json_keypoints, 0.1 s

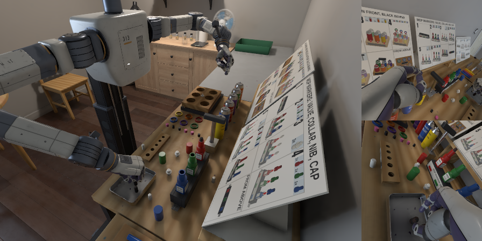R 350 -354 43, 0 1 -100, 64 77 1, 14, tips 15 26 124, 15 67 125, 7 43 69, -10 41 63, -22 40 57. L 456 153 284, -26 -72 -64, -94 34 0, 0, tips 33 -78 95, 28 -110 121, 5 -40 64, -9 -38 59, -22 -37 55. Base. Camera 684 -635 601, -37 71 -60, 89 46 -1
{"right": {"points": [350.1, -354.5, 163.3, 339.6, -366.5, 43.2, 361.1, -340.6, 43.4], "thumb": [15.0, 26.4, 124.3], "index": [15.3, 67.2, 125.2], "middle": [6.8, 43.1, 69.5], "ring": [-9.8, 41.0, 62.6], "little": [-21.7, 40.2, 57.2]}, "left": {"points": [487.0, 240.0, 361.1, 446.3, 156.9, 284.0, 465.1, 150.1, 284.1], "thumb": [33.0, -78.1, 94.6], "index": [28.4, -110.4, 121.4], "middle": [5.3, -40.5, 64.3], "ring": [-9.5, -37.8, 58.7], "little": [-21.8, -37.2, 54.7]}, "base": [0.0, 0.0, 0.000]}

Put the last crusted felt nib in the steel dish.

{"right": {"points": [367.2, -334.6, 190.1, 356.5, -346.7, 70.0, 378.6, -320.7, 70.2], "thumb": [15.0, 26.3, 124.5], "index": [15.0, 67.1, 125.2], "middle": [6.3, 43.2, 71.4], "ring": [-9.8, 41.0, 63.9], "little": [-21.4, 40.2, 57.9]}, "left": {"points": [486.9, 240.0, 361.1, 446.2, 156.9, 284.0, 465.0, 150.1, 284.1], "thumb": [33.1, -78.1, 94.6], "index": [28.4, -110.6, 121.2], "middle": [5.4, -40.5, 64.2], "ring": [-9.6, -37.5, 58.2], "little": [-21.9, -37.1, 54.5]}, "base": [0.0, 0.1, 0.000]}
